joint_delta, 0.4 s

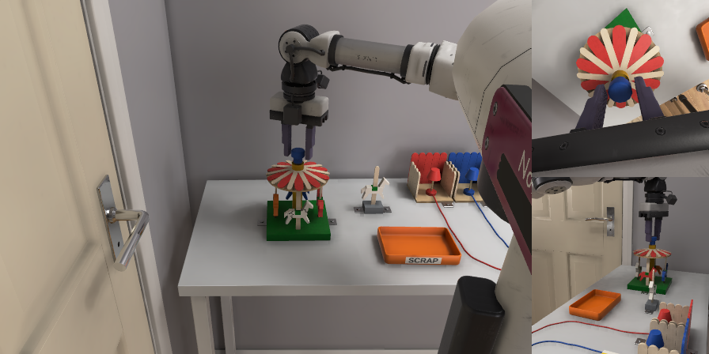R joints -6 109 -94 69 -71 93 87, 699 409 984, 0 0 -100, -19 -98 0, 38. Torso joints 583. Camera -132 267 1383, 85 22 -48, 24 -97 -2

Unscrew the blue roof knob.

R500529457504541470993494
